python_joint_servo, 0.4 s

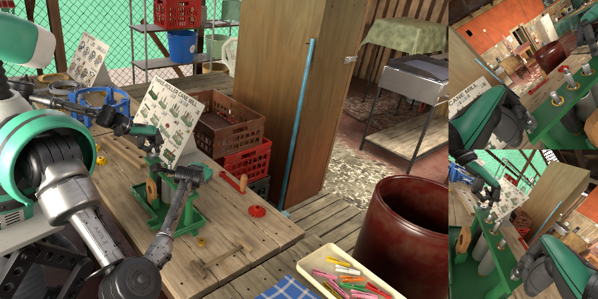R joints -5 54 -1 126 58 -46 2, 454 -215 156, 24 23 -94, 84 44 32, 0, tips 21 44 80, 18 45 124, 6 43 75, -10 40 66, -22 38 60. L joints 66 48 -81 116 25 -45 61, 507 24 157, 25 -23 -94, -84 42 -33, 0, tips 21 -44 80, 17 -47 124, 6 -43 74, -10 -41 66, -22 -38 60. Torso joints 309. Base. Camera -242 -866 840, 69 53 -49, 65 -76 8
right.servo_j([-0.093, 0.946, -0.020, 2.197, 1.005, -0.795, 0.037])
right.gripper.move(0.000)
right.move_thumb(0.021, 0.044, 0.080)
right.move_index(0.018, 0.045, 0.124)
right.move_middle(0.006, 0.043, 0.075)
right.move_ring(-0.010, 0.040, 0.066)
right.move_little(-0.022, 0.038, 0.060)
left.servo_j([1.148, 0.830, -1.420, 2.019, 0.430, -0.785, 1.070])
left.gripper.move(0.000)
left.move_thumb(0.021, -0.044, 0.080)
left.move_index(0.017, -0.047, 0.124)
left.move_middle(0.006, -0.043, 0.074)
left.move_ring(-0.010, -0.041, 0.066)
left.move_little(-0.022, -0.038, 0.060)
torso.move(0.309)
base.move(0.000, 0.000, 0.000)

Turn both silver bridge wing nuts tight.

right.servo_j([-0.213, 0.986, 0.098, 2.198, 1.104, -0.751, -0.037])
right.move_thumb(0.022, 0.044, 0.080)
right.move_index(0.016, 0.049, 0.125)
left.servo_j([1.115, 0.807, -1.414, 2.077, 0.364, -0.854, 1.117])
left.move_index(0.016, -0.050, 0.125)
